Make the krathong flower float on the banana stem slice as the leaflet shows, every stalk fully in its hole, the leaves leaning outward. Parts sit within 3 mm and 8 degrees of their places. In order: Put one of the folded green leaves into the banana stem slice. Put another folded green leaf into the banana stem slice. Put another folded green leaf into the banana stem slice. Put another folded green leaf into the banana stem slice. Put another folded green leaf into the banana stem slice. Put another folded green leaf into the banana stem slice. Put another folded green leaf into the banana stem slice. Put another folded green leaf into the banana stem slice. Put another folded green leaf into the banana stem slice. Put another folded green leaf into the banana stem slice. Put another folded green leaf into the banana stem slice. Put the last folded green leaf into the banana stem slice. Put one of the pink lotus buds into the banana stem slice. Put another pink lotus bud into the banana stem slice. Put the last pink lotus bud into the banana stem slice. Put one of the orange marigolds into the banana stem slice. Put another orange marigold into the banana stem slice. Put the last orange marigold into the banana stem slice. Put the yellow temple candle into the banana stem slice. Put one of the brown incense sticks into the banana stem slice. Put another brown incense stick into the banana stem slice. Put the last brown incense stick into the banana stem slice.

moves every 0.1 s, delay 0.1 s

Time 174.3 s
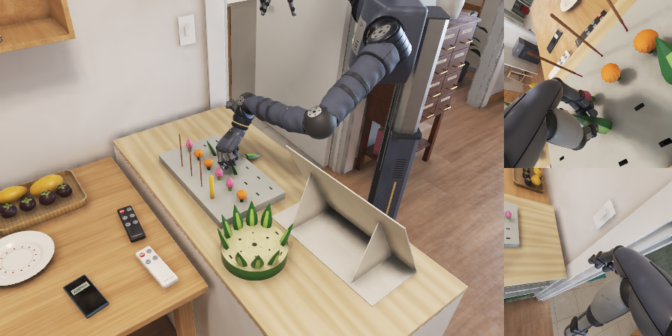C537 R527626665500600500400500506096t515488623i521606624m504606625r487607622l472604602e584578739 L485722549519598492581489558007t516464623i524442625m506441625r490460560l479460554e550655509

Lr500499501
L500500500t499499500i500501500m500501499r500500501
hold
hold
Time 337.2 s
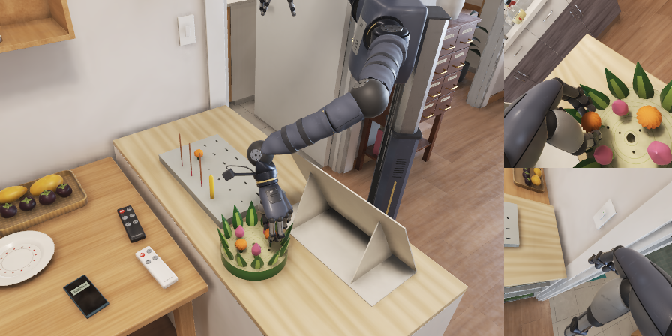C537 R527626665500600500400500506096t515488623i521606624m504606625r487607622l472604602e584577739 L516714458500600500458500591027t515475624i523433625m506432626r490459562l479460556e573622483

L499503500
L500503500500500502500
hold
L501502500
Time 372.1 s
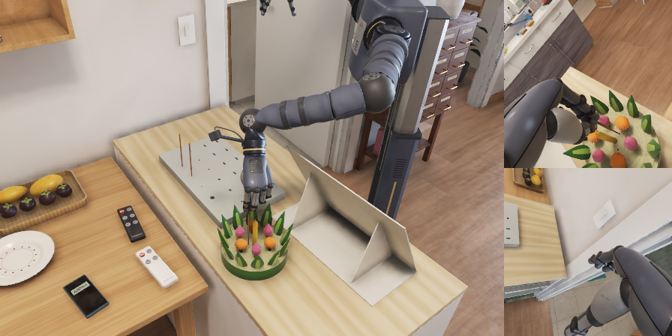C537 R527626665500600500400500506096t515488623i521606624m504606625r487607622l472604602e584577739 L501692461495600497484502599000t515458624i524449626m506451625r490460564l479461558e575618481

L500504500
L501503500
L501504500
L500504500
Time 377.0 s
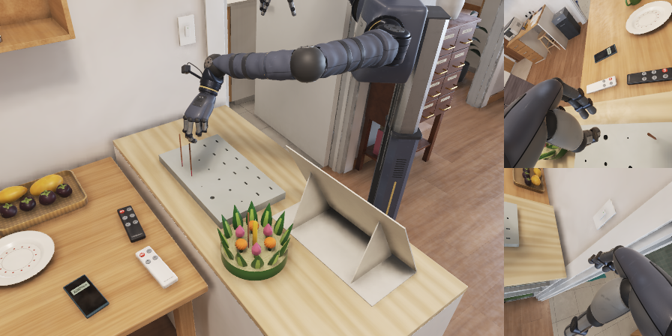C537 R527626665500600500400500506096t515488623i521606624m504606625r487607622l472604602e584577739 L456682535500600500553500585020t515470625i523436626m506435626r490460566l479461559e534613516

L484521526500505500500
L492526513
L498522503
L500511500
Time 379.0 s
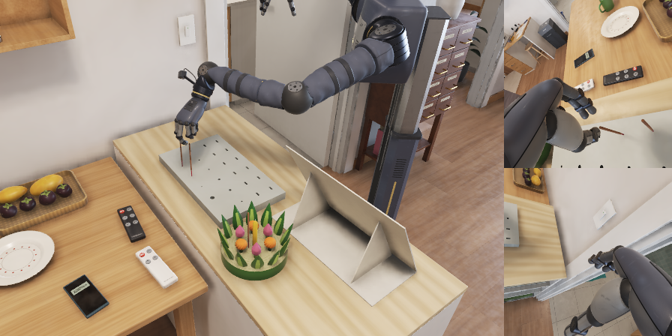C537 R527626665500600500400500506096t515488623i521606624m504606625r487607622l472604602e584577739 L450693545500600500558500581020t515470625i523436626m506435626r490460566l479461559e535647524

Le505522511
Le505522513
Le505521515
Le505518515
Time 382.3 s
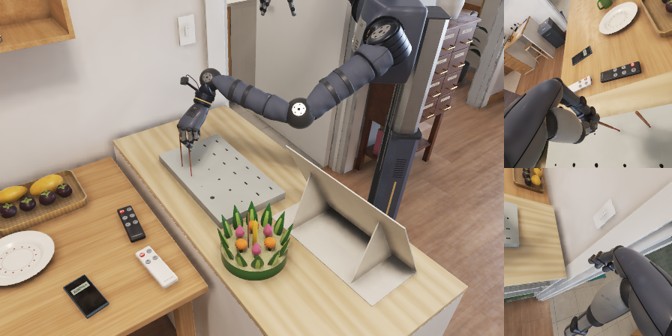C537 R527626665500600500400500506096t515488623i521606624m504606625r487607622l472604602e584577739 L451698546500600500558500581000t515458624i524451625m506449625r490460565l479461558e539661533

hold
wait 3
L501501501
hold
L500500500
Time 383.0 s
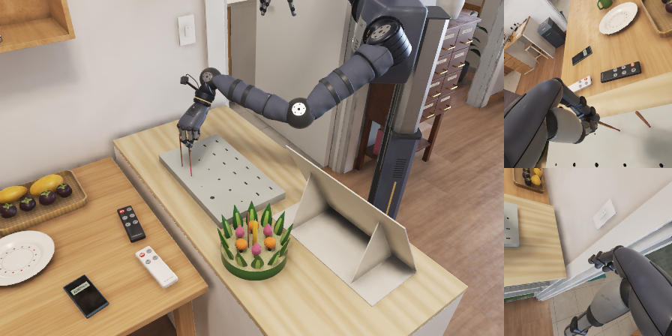C537 R527626665500600500400500506096t515488623i521606624m504606625r487607622l472604602e584577739 L451698546500600500558500581000t515458624i524451625m506449625r490460565l479461558e539661533

hold
L500498500
L500494500
L501488500
L502482497
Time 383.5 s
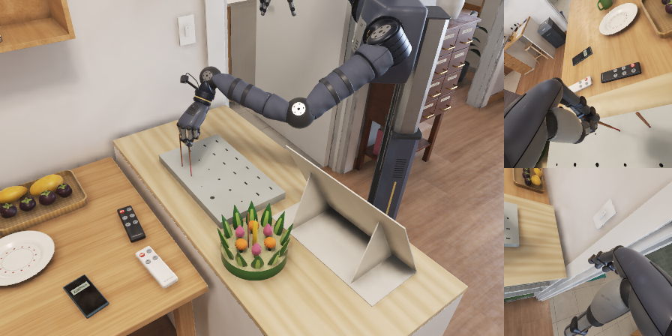C537 R527626665500600500400500506096t515488623i521606624m504606625r487607622l472604602e584577739 L451695546500600500558500581000t515458624i524451625m506449625r490460565l479461558e539660533

L505479493i500499500
L511476484500499500500i500499500
L517476475500498500500
L524477465500497500500
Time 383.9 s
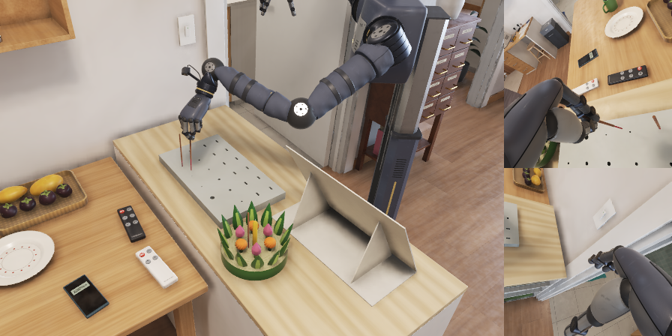C537 R527627665500600500400500506096t515488623i521606624m504606625r487607622l472604602e584577739 L455686540499600500557500582000t515458624i524450625m506449625r490460565l479461558e541659526

L529479458500496499500
L532480453500496499500
L534482451500495500500
L535483450500495500500e530492461
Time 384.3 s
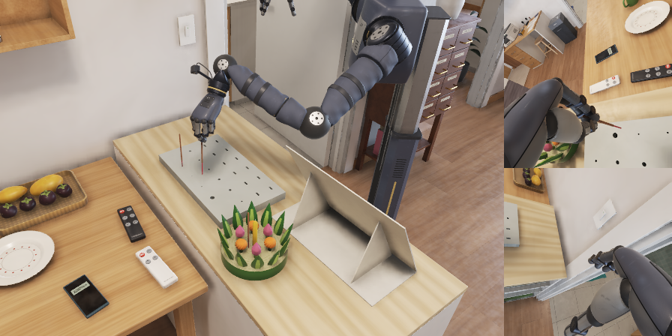C537 R527626665500600500400500506096t515488623i521606624m504606625r487607622l472604602e584577739 L469677521499600500552501586000t515458624i524449625m506449625r490460565l479461558e551658511

L535483450500495499500e532489462
L535483450501495499500e533487465
L535483450501495499500
L535483450500495499500
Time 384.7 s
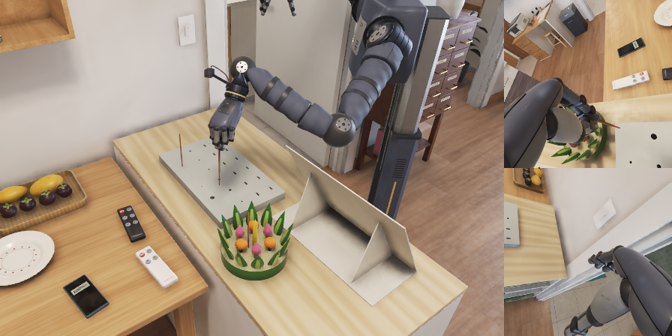C537 R527626665500600500400500506096t515488623i521606624m504606625r487607622l472604602e584577739 L484670499500600501545500589000t515458624i524449626m506449625r490460565l479461558e566653495

L535483450500495500500
L535483451500495500500
L535484452500495499500
L532488455500496499500
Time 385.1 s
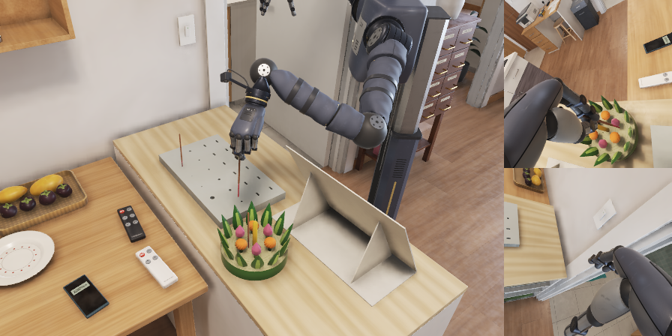C537 R527626665500600500400500506096t515488623i521606624m504606625r487607622l472604602e584577739 L499663478500600501539499592000t515458624i524449626m506449625r490460565l479461558e583644484

L528493459500497500500
L523501466500498500500
L518509474
L511515485499499499500
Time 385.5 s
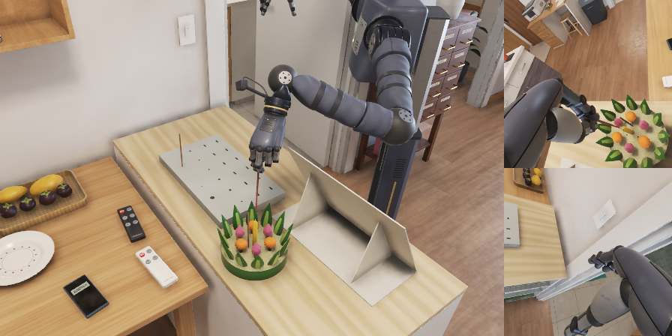C537 R527626665500600500400500506096t515488623i521606624m504606625r487607622l472604602e584577739 L509663463499600501536499593000t515458624i524449626m506449625r490460565l479461558e595642481

L506517493
L502511498
hold
hold
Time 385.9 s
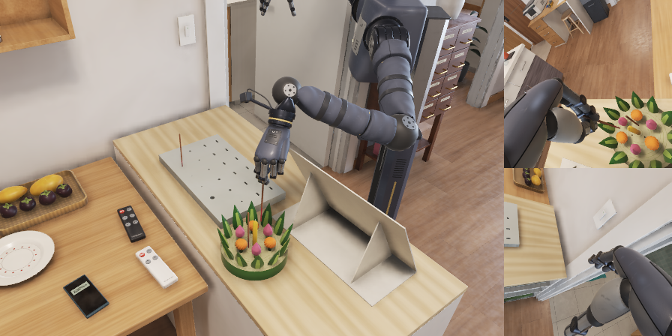C537 R527626665500600500400500506096t515488623i521606624m504606625r487607622l472604602e584577739 L511667462500600500536499593000t515458624i524449626m506449625r490460565l479461558e597645482

hold
L500501500
hold
hold
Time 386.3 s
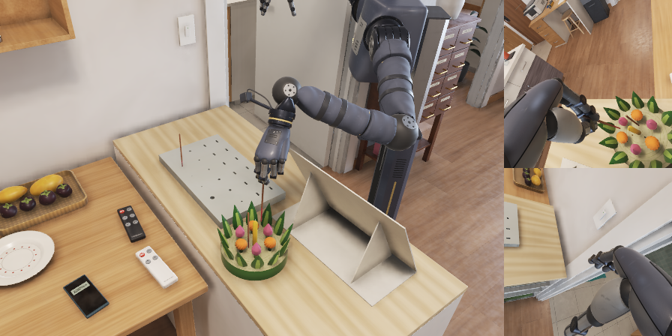C537 R527626665500600500400500506096t515488623i521606624m504606625r487607622l472604602e584577739 L511668462500600500536500593000t515458624i524449626m506449625r490460565l479461558e597645482

hold
L500500501501500500500
L501502501502499499500
L501508501
L500514501501500499500
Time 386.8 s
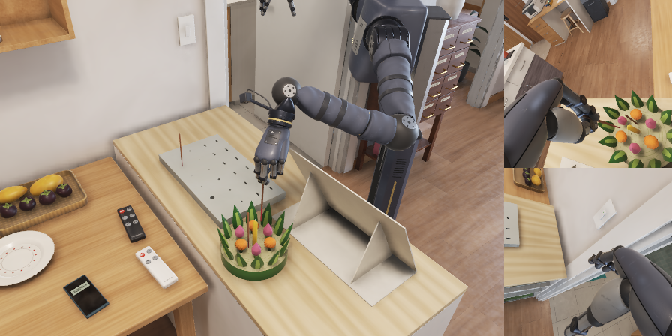C537 R527626665500600500400500506096t515488623i521606624m504606625r487607622l472604602e584577739 L511668462501600502535498594000t515458624i524449626m506449625r490460565l479461558e596645482

L500524501
L500533500
L500536500
L500533500e506511504
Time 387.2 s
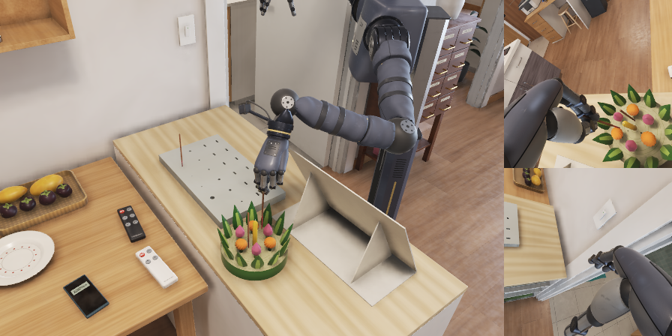C537 R527626665500600500400500506096t515488623i521606624m504606625r487607622l472604602e584577739 L511680462502600503535497594000t515458624i524449626m506449625r490460565l479461558e598651484

L500526500
L500519500
L500511500
L501506501
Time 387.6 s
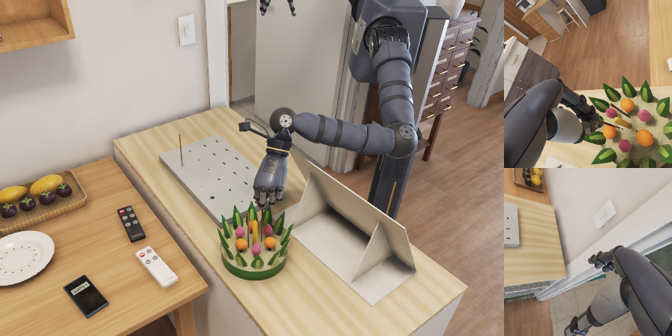C537 R527626665500600500400500506096t515488623i521606624m504606625r487607622l472604602e584577739 L511690462502600503535497594000t515458624i524449626m506449625r490460565l479461558e599654485

L501503501
L500501500
hold
hold
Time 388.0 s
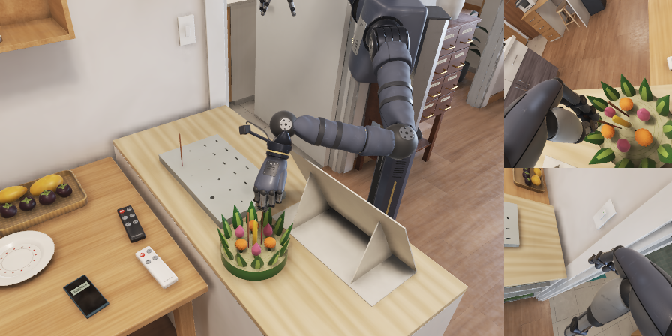C537 R527626665500600500400500506096t515488623i521606624m504606625r487607622l472604602e584577739 L511691462502600503535497594000t515458624i524449626m506449625r490460565l479461558e599654485

hold
hold
hold
L500499500
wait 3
L500503500
L501505501
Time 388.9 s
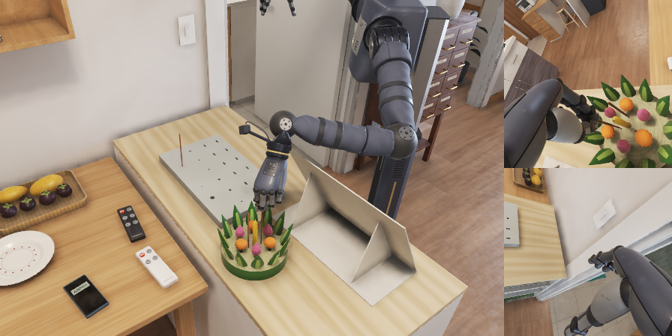C537 R527626665500600500400500506096t515488623i521606624m504606625r487607622l472604602e584577739 L511691462502600503535497594000t515458624i524449626m506449625r490460565l479461558e599654485

L501506501
L500504499
L500504499
L500504499
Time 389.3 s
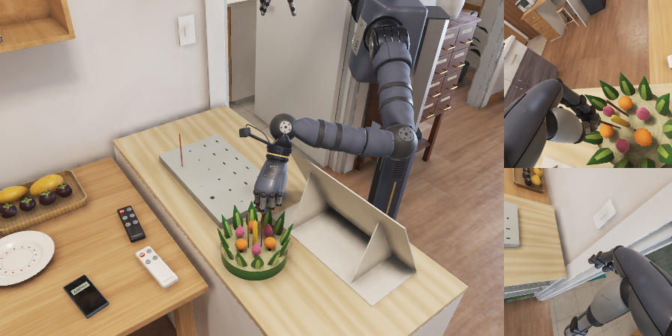C537 R527626665500600500400500506096t515488623i521606624m504606625r487607622l472604602e584577739 L511694462502600503535497594000t515458624i524449626m506449625r490460565l479461558e600655486

L501504500
L501504500
hold
hold
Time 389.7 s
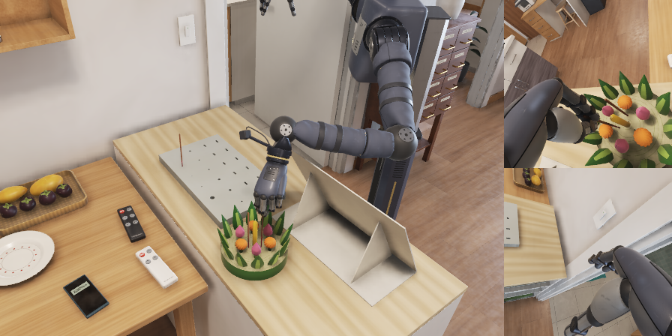C537 R527626665500600500400500506096t515488623i521606624m504606625r487607622l472604602e584577739 L511695462502600503535497594000t515458624i524449626m506449625r490460565l479461558e600656486

hold
L500505501
L500510501
L500512500
L499510499
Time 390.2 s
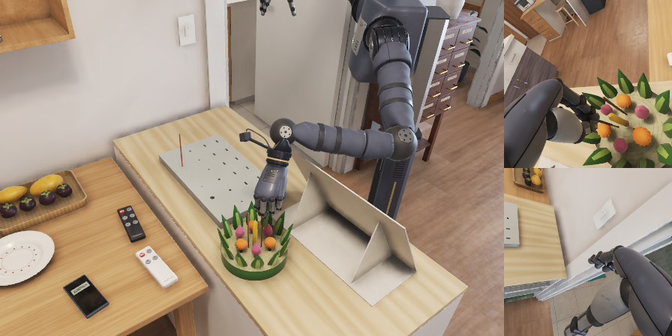C537 R527626665500600500400500506096t515488623i521606624m504606625r487607622l472604602e584577739 L511698462502600503535497594000t515458624i524449626m506449625r490460565l479461558e600657487

L499506498
L499502497
L499500497
hold
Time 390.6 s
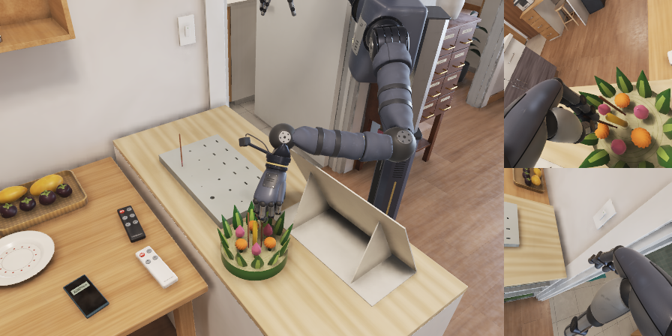C537 R527626665500600500400500506096t515488623i521606624m504606625r487607622l472604602e584577739 L511700461502600503535497594000t515458624i524449626m506449625r490460565l479461558e600658487

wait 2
Lt500499500i499500500m500499500
Lt500505500i500495500m500494500
Lt500510500i501488501m500489500r500500501l500500501
Lt500512500i501491499m500488500
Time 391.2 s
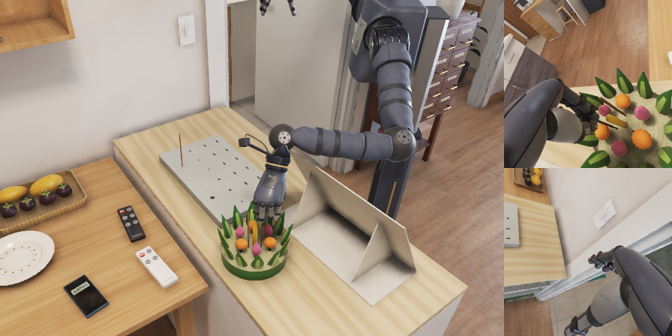C537 R527626665500600500400500506096t515488623i521606624m504606625r487607622l472604602e584577739 L511700461502600503535497594000t515460624i524447625m506446625r490460565l479461558e600658487

Li500489499m500490500
Li499495499m500496500r500500501
hold
Li500500501
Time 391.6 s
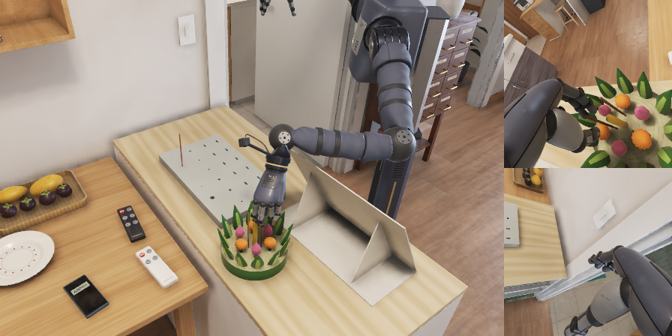C537 R527626665500600500400500506096t515488623i521606624m504606625r487607622l472604602e584577739 L511700461502600503535497594020t515470624i524435625m506435625r490460566l478461559e600658487

L501499502
L502499506
L502499508
L502498508
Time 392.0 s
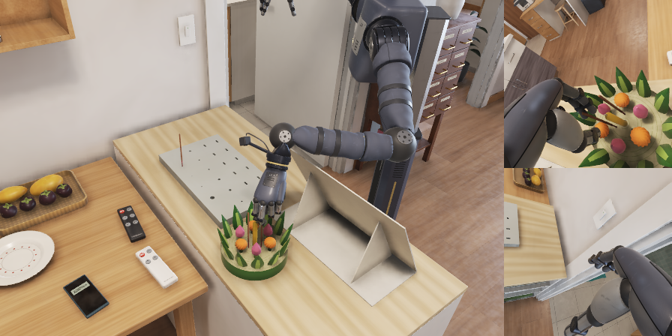C537 R527626665500600500400500506096t515488623i521606624m504606625r487607622l472604602e584577739 L511700463502600503535497594020t515471624i524436626m506435625r490460566l478461559e600658487

L502494505
L501489502
L500484501
L500480500e498489494
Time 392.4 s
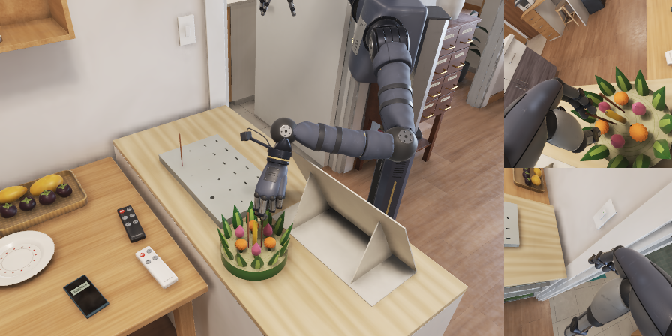C537 R527626665500600500400500506096t515488623i521606624m504606625r487607622l472604602e584577739 L512696464502600503535497594020t515471624i524436626m506435625r490460566l478461559e601657487

L497475503
L493470509500501500500
L485471520500504500500
L476479533500509500500
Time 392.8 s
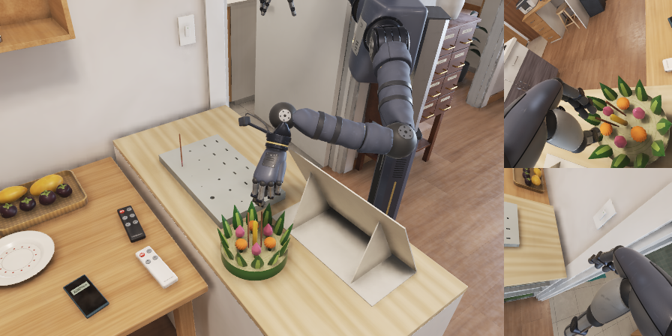C537 R527626665500600500400500506096t515488623i521606624m504606625r487607622l472604602e584577739 L509684468502600502537497593020t515471624i524436626m506435625r490460566l478461559e596652484

L468489543500513500500
L464496548500517500500
L462499550500519500500
L462501551500520501500
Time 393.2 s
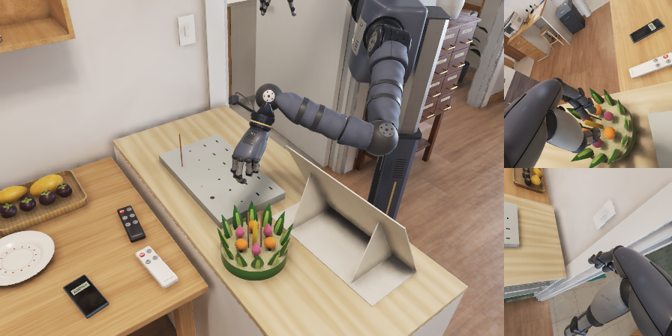C537 R527626665500600500400500506096t515488623i521606624m504606625r487607622l472604602e584577739 L494681488503600501558497582020t515471624i524436626m506435625r490460566l478461559e583654488

L462502551500520501500
L462502551500520501500
L462501551500520501500
L462502551500520501500
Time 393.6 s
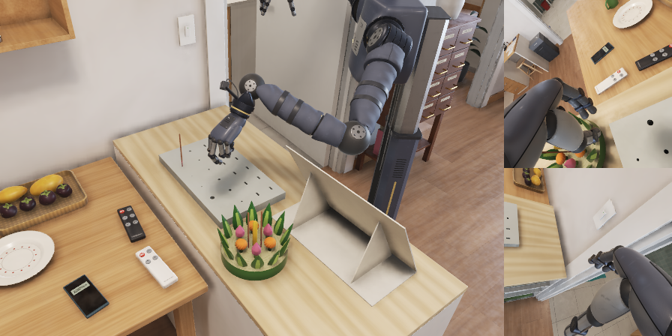C537 R527626665500600500400500506096t515488623i521606624m504606625r487607622l472604602e584577739 L478682509502600500579498561020t515471624i524436626m506435625r490460566l478461559e568659498

L463502550500520501500
L464501550501520501500
L464501550501520501500
L463502550500520502500
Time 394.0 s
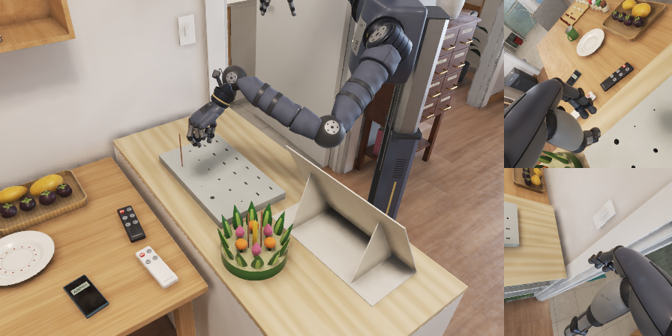C537 R527626665500600500400500506096t515488623i521606624m504606625r487607622l472604602e584577739 L461682531502600500594498535020t515471624i524436626m506435625r490460566l478461559e554661510

L463503549500519502500
L465505547501518501500
L469509542501515501500
L474513536500511501500
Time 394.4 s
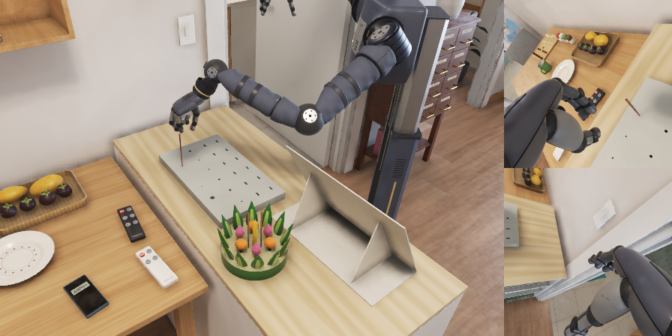C537 R527626665500600500400500506096t515488623i521606624m504606625r487607622l472604602e584577739 L446685551501600500600499509020t515471624i524436626m506435625r490460566l478461559e542659524

L481518527500506501500
L488523516501503501500
L495521507
L499511501
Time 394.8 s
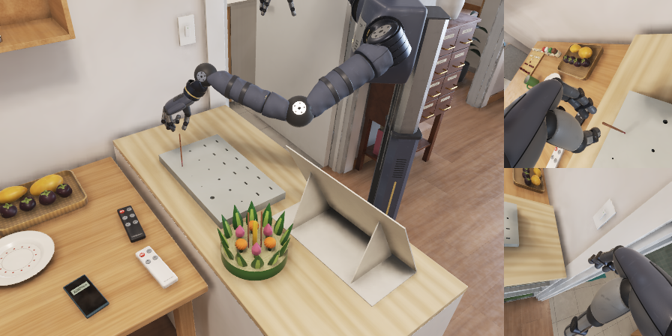C537 R527626665500600500400500506096t515488623i521606624m504606625r487607622l472604602e584577739 L440693559500600500600500503020t515471624i524436626m506435625r490460566l478461559e538659532

hold
L500500499
hold
L500502501t500499500i500502500
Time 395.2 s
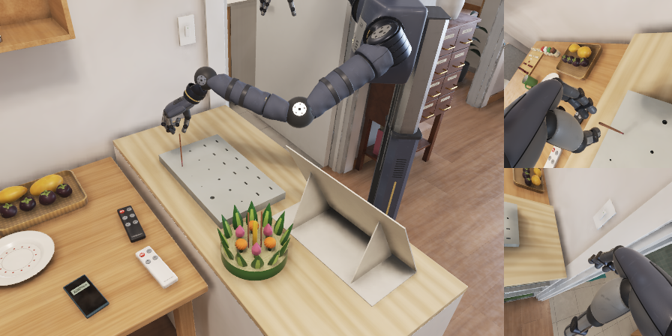C537 R527626665500600500400500506096t515488623i521606624m504606625r487607622l472604602e584577739 L440693559500600500600500503020t515471624i524436626m506435625r490460566l478461559e538660532

L501507503r500500499
L502512504t500497500i500504500m500503500r500499500
L501514503t500499500i500502500m500501500
L500514501t500499500r500500499
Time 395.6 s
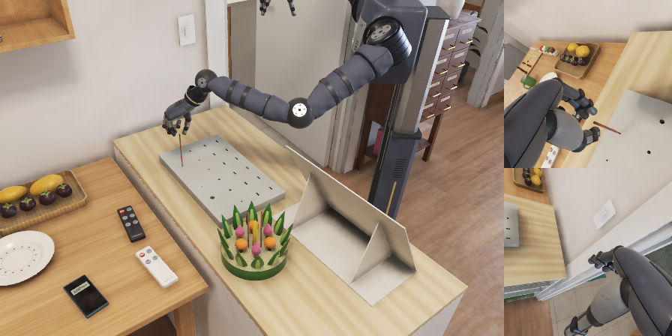C537 R527626665500600500400500506096t515488623i521606624m504606625r487607622l472604602e584577739 L440698560500600500600500503016t515469624i524439626m506437625r490459566l478461559e539661533

L500513500i500501500m500501500r500501500
L501510500t500499500m500501500r500500499
L500507500t500498500m500503500r500500501
L500504499m499500500r500499500
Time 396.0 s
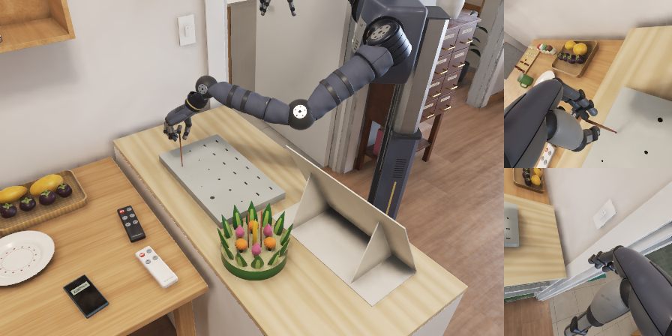C537 R527626665500600500400500506096t515488623i521606624m504606625r487607622l472604602e584577739 L440702561500600500600500503014t516468624i524440626m506438625r490460565l478461559e540663534

Lm500502500r500500501
Lm500501500
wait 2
Lt499495500i500506500m500505500
hold
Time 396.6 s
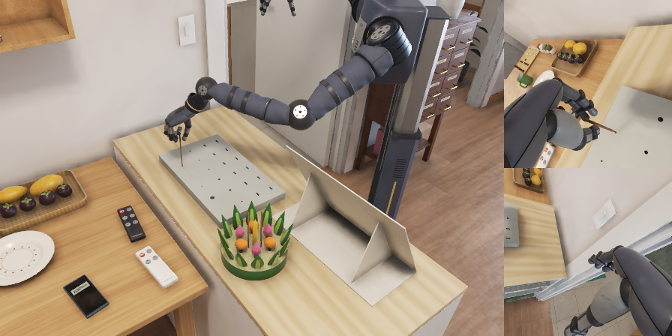C537 R527626665500600500400500506096t515488623i521606624m504606625r487607622l472604602e584577739 L440702560500600500600500503010t515466624i524441626m506440625r490460566l478461559e540663533

Lt500495500i500507499m500505500
Lt500495500i500506499m500505500
Lt500496500m500505500
Lt500495500m500504500
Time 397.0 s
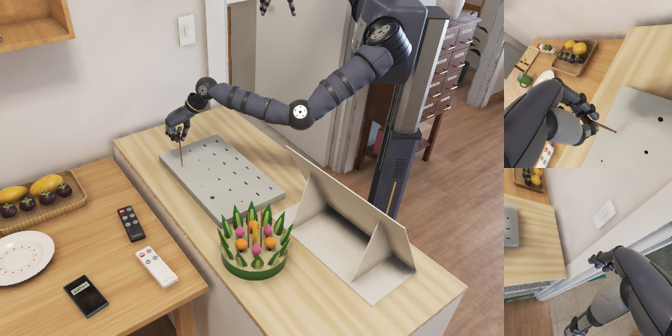C537 R527626665500600500400500506096t515488623i521606624m504606625r487607622l472604602e584577739 L440702560500600500600500503000t515460625i524449625m506447625r490460566l478461559e540663533

L501500499t500498500i499501500m500501500r500500499
L502500498t500498499i499501500m500501499
L503500497i499502500l500500499
L503499497r500500499
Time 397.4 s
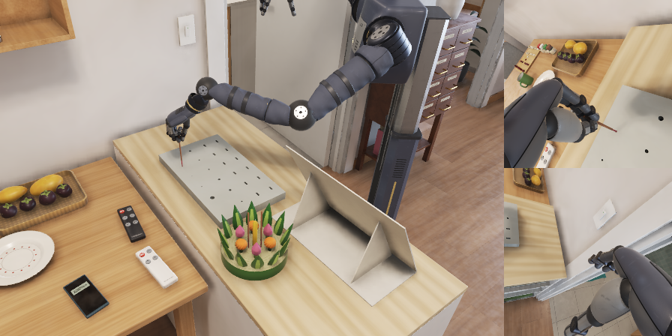C537 R527626665500600500400500506096t515488623i521606624m504606625r487607622l472604602e584577739 L441702560500600500600500503000t515458624i524449626m506449625r490460565l478461559e541663533

L502496498
L501493500
L500491500e498495497
L500490500e498494496
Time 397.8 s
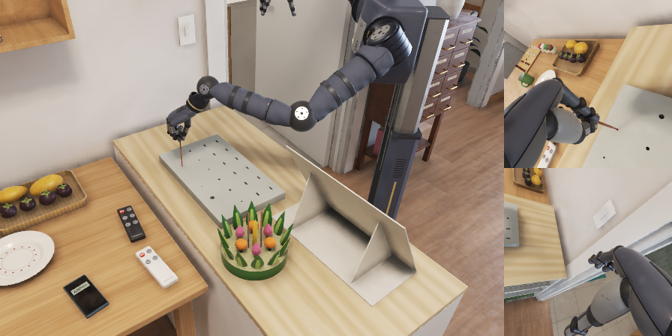C537 R527626665500600500400500506096t515488623i521606624m504606625r487607622l472604602e584577739 L442700559500600500600500503000t515458624i523450626m506449625r490460565l478461558e541662531

L500491500
hold
hold
hold
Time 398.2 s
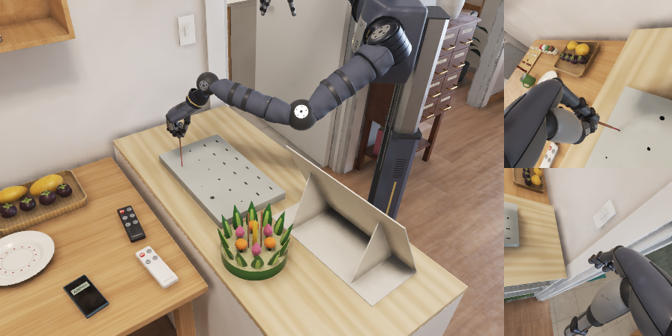C537 R527626665500600500400500506096t515488623i521606624m504606625r487607622l472604602e584577739 L442698559500600500600500503000t515458624i523450626m506449625r490460565l478461558e540661531

L500493500
L501486500
L503480496
L506478491
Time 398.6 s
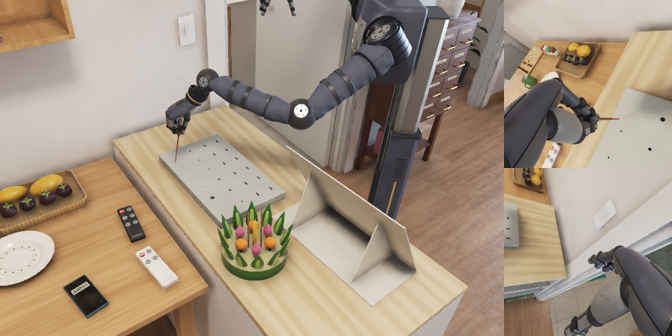C537 R527626665500600500400500506096t515488623i521606624m504606625r487607622l472604602e584577739 L442693559500600500600500503000t515458624i523451625m506449625r490460565l478461558e540660530

L513476482500501500500
L520475472500502500500
L527477461500503499500
L532479454500504499500
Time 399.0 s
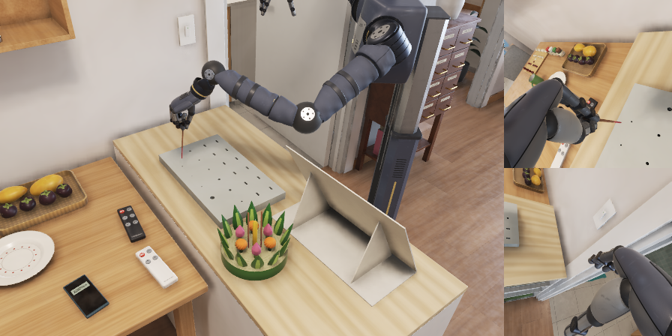C537 R527626665500600500400500506096t515488623i521606624m504606625r487607622l472604602e584577739 L450682548500600500600500501000t515458624i523451625m506449625r490460565l478461558e545659518

L536482449500505499500
L537483447500505500500
L537483447500505499500
L537483447500505499500
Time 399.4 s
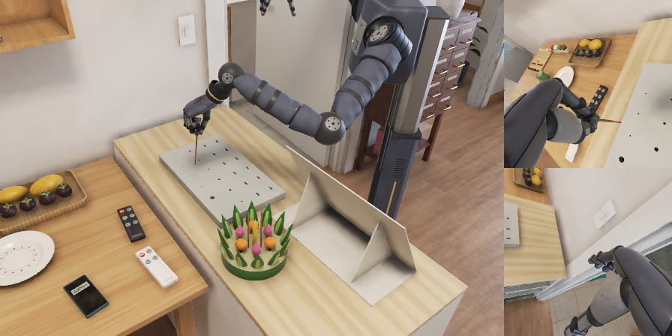C537 R527626665500600500400500506096t515488623i521606624m504606625r487607622l472604602e584577739 L465675526500600499600500494000t515458624i523451625m506449625r490460565l478461558e560655500

L537483447500505499500e542478462
L538483446501505499500
L538483446501504499500
L537483447500504500500
